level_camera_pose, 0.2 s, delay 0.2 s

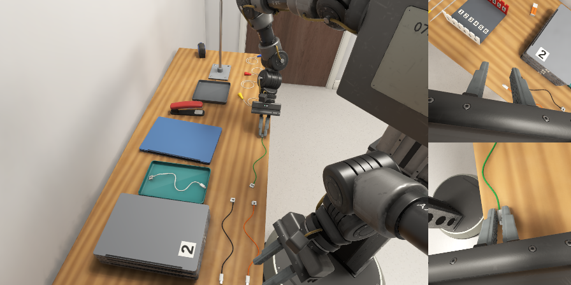R 191 778 808, -11 76 -64, -99 0 17, 9. L 97 568 202, -62 76 -19, -29 0 96, 36. Camera 794, 0 72 70, 100 0 0
R548694452489576436401500517009 L524642300438576481471500596036

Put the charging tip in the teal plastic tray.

R548694452489577437401500517026
